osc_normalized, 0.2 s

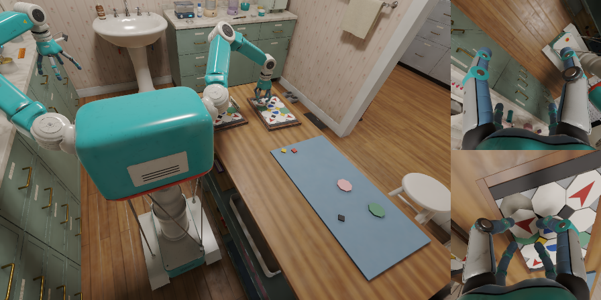R 272 -658 62, -7 -2 -100, -91 -42 7, 49, tips 0 -33 122, 30 0 121, 0 30 121, -30 0 122. L 499 282 274, 0 0 -100, 0 -100 0, 126, tips 0 73 123, 73 0 123, 0 -73 123, -73 0 123. Base. Camera -598 10 768, 60 -32 -74, -41 -91 6

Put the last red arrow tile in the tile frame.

[0.008, 0.000, 0.000, -0.019, 0.041, -0.182, 0.02, 0.000, -0.034, 0.009, 0.045, 0.000, 0.009, 0.000, 0.048, 0.009, -0.049, 0.000, 0.009, 0.000, 0.000, 0.000, 0.000, 0.000, 0.000, -1.00, 0.000, 0.000, 0.000, 0.000, 0.000, 0.000, 0.000, 0.000, 0.000, 0.000, 0.000, 0.000, 0.000, 0.000, 0.000]
